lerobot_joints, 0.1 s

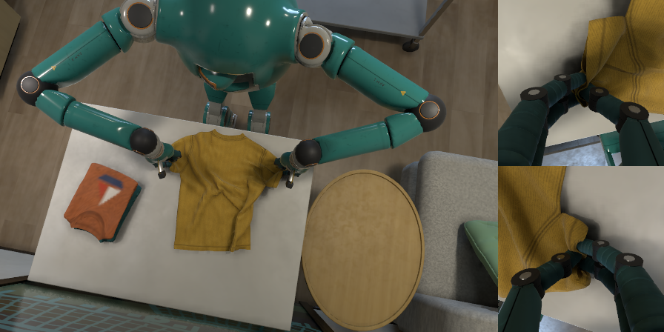R joints 95 70 -79 128 -96 74 -35, 390 -158 25, -1 8 -100, 43 -90 -7, 0, tips 0 -8 146, 12 3 147, -12 5 147. L joints 84 89 -73 137 -94 66 -31, 353 226 34, 0 -17 -99, -17 -97 16, 0, tips 0 6 145, 12 -2 147, -12 -4 147. Torso joints 406. Base. Camera 605 156 1179, -20 -4 -98, -17 99 -1
{"right_j1.pos": 94.5, "right_j2.pos": 69.7, "right_j3.pos": -78.6, "right_j4.pos": 127.7, "right_j5.pos": -96.5, "right_j6.pos": 74.4, "right_j7.pos": -35.4, "right_grip.pos": 0, "right_thumb_x.pos": 0.0, "right_thumb_y.pos": -8.0, "right_thumb_z.pos": 145.7, "right_index_x.pos": 11.5, "right_index_y.pos": 3.1, "right_index_z.pos": 147.3, "right_middle_x.pos": -11.5, "right_middle_y.pos": 4.6, "right_middle_z.pos": 146.8, "left_j1.pos": 84.1, "left_j2.pos": 89.4, "left_j3.pos": -72.5, "left_j4.pos": 137.3, "left_j5.pos": -94.2, "left_j6.pos": 65.5, "left_j7.pos": -31.2, "left_grip.pos": 0, "left_thumb_x.pos": 0.0, "left_thumb_y.pos": 6.0, "left_thumb_z.pos": 145.4, "left_index_x.pos": 11.5, "left_index_y.pos": -1.8, "left_index_z.pos": 147.2, "left_middle_x.pos": -11.5, "left_middle_y.pos": -3.9, "left_middle_z.pos": 146.5, "t1.pos": 405.6, "forward.pos": 0.0, "left.pos": 0.0, "turn_left.pos": 0.0}

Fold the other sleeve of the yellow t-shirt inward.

{"right_j1.pos": 94.4, "right_j2.pos": 70.1, "right_j3.pos": -78.5, "right_j4.pos": 128.0, "right_j5.pos": -96.4, "right_j6.pos": 74.4, "right_j7.pos": -35.6, "right_grip.pos": 0, "right_thumb_x.pos": 0.0, "right_thumb_y.pos": 23.4, "right_thumb_z.pos": 124.9, "right_index_x.pos": 11.5, "right_index_y.pos": -23.1, "right_index_z.pos": 131.5, "right_middle_x.pos": -11.5, "right_middle_y.pos": -19.8, "right_middle_z.pos": 132.3, "left_j1.pos": 82.0, "left_j2.pos": 92.9, "left_j3.pos": -72.7, "left_j4.pos": 137.0, "left_j5.pos": -92.9, "left_j6.pos": 62.5, "left_j7.pos": -38.9, "left_grip.pos": 0, "left_thumb_x.pos": 0.0, "left_thumb_y.pos": -25.8, "left_thumb_z.pos": 123.5, "left_index_x.pos": 11.5, "left_index_y.pos": 24.4, "left_index_z.pos": 130.9, "left_middle_x.pos": -11.5, "left_middle_y.pos": 20.9, "left_middle_z.pos": 131.6, "t1.pos": 405.6, "forward.pos": 0.0, "left.pos": 0.0, "turn_left.pos": 0.0}
